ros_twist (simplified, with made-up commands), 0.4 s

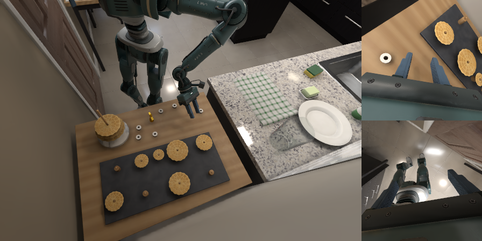R 234 -169 364, 0 0 -100, 0 -100 0, 110. L 287 544 74, 31 62 -72, 95 -19 25, 42. Base. Camera 709 637 758, -45 -17 -88, -47 88 7

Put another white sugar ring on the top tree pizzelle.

right_twist: {linear: {x: 0.000, y: 0.000, z: 0.000}, angular: {x: 0.00, y: 0.00, z: 0.00}}
right_gripper: {position: 0.110}
left_twist: {linear: {x: -0.138, y: 0.033, z: -0.056}, angular: {x: 0.34, y: 0.48, z: 0.30}}
left_gripper: {position: 0.042}
cmd_vel: {linear: {x: 0.000, y: 0.000}, angular: {z: 0.000}}
